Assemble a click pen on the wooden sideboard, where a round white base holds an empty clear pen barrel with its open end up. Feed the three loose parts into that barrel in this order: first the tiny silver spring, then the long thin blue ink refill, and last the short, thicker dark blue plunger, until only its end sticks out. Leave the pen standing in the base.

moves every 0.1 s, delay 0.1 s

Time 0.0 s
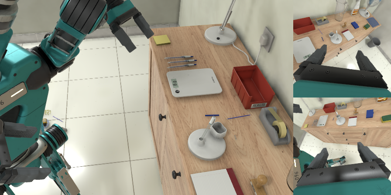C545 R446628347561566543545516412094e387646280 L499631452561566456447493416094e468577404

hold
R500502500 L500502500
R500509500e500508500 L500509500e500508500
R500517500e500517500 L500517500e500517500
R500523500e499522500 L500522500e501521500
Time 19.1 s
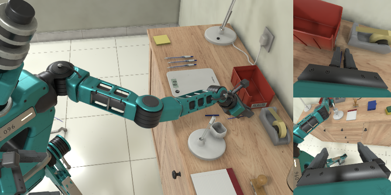C545 R446652347561566543545516412094e387670280 L607719459575564518523500403016e504669414

hold
hold
L500502500500500500484
hold
hold
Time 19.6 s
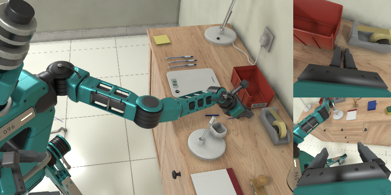C545 R446652347561566543545516412094e387670280 L607720459575564517523500403010e504669414

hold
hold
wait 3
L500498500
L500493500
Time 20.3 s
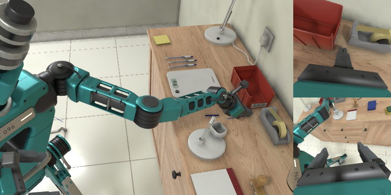C545 R446652347561566543545516412094e387670280 L607720459575564518523500403001e504669414

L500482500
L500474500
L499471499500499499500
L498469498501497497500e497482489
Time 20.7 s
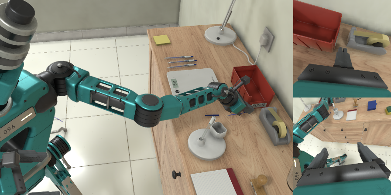C545 R446652347561566543545516412094e387670280 L607714459575564518523500403002e504665413

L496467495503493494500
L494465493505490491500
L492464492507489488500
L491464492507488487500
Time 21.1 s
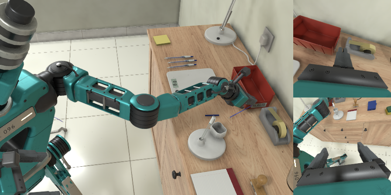C545 R446652347561566543545516412094e387670280 L605699457578557527532502405000e500659404

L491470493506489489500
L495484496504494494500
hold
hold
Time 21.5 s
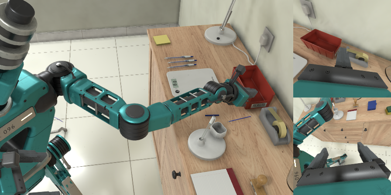C545 R446652347561566543545516412094e387670280 L602687455580541543545504411000e494659395

hold
L499502500499501501540
L497505500498502503500
L492512499496504506500
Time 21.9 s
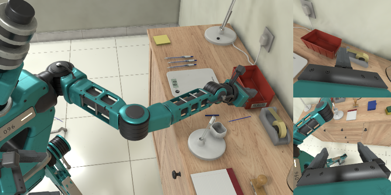C545 R446652347561566543545516412094e387670280 L602687455580542542545504411000e494659395

L488520498495507510500
L486525497494509512500
L486527498493508511500
L489526498494506509500
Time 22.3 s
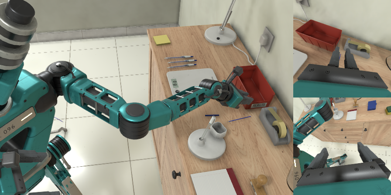C545 R446652347561566543545516412094e387670280 L597695454577555531536503407025e494658395

L492523499496504506500
L496517500499502503500
L499511500500501501500
L500506500
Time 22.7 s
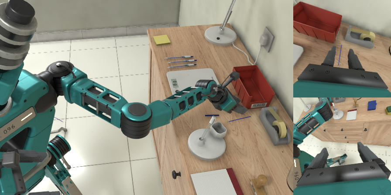C545 R446652347561566543545516412094e387670280 L594704453574564523530500404040e495660396

hold
hold
L500500500
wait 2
L502502501
L506504502500500501476
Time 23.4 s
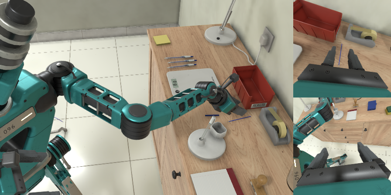C545 R446652347561566543545516412094e387670280 L594706453574564522529500404040e495661397

L514510504
L521515506e512506520
L524519507
L523520507
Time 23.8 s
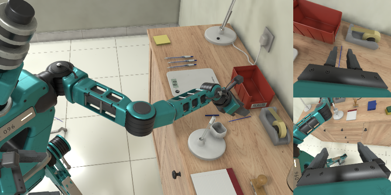C545 R446652347561566543545516412094e387670280 L599711455573565522529501404027e499663402

L517519506
L510515503
L505510501
L502506501
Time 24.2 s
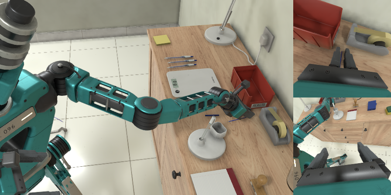C545 R446652347561566543545516412094e387670280 L607719457573565522529500404016e503668411

L500503500
hold
hold
L500501500
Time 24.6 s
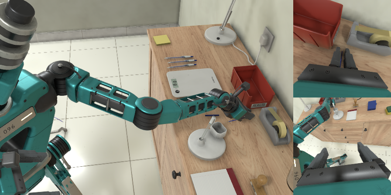C545 R446652347561566543545516412094e387670280 L607720458573564522529500404016e503669412

L500501500499501500484
hold
L500501500500500500500
hold
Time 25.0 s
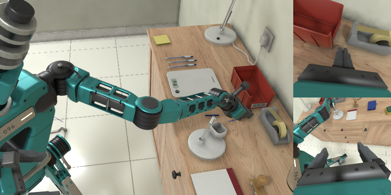C545 R446652347561566543545516412094e387670280 L607720458573564522528500404003e503669413

hold
hold
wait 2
L500497499
L500493499
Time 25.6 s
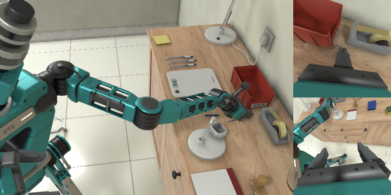C545 R446652347561566543545516412094e387670280 L607720458573564522528500404001e503669412

L501483500
L500475501
L500472501
L500471500
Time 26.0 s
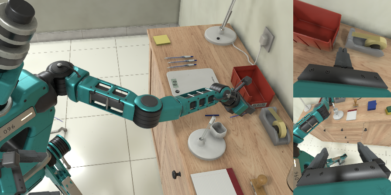C545 R446652347561566543545516412094e387670280 L607714457573564522528500404001e503666411

L500470500500499500500
L498469500500498499500
L496466498500496496500
L492463495500493492500
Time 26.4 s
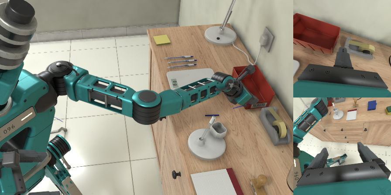C545 R446652347561566543545516412094e387670280 L607699457574563523530499405001e503659409

L489463494501489489500
L487466493501487488500
L486473492502487487500e480499472
L485479493503487486500e480505474
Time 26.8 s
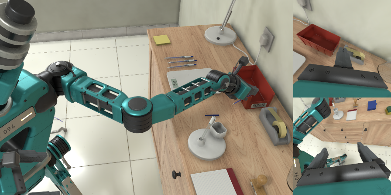C545 R446652347561566543545516412094e387670280 L602685455578553534543495410001e496655398

L485482493503488486500e482513477
L485483493504488486500
L484484493505489486500
L484485492506490486500
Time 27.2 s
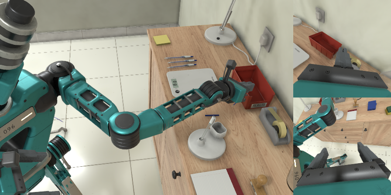C545 R446652347561566543545516412094e387669280 L595675451579531553559488420001e488660388

L484485492507491485500
L484485492508492484500
L485485491509494484500
L485485491510497484500
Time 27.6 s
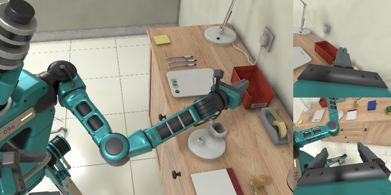C545 R446652347561566543545516412094e387670280 L588668447576506565565483426001e480679385

L485486490510500485500
L485487489511503486500
L485488488511507487500
L485488488510510488500
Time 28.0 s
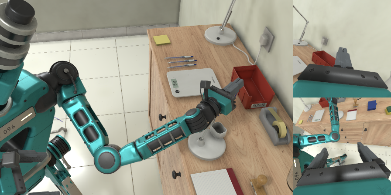C545 R446652347561566543545516412094e387670280 L581662442576479562559482422001e474697390

L485489487509512489500
L486491486509513490500
L486492486508515491500
L486492486506516492500
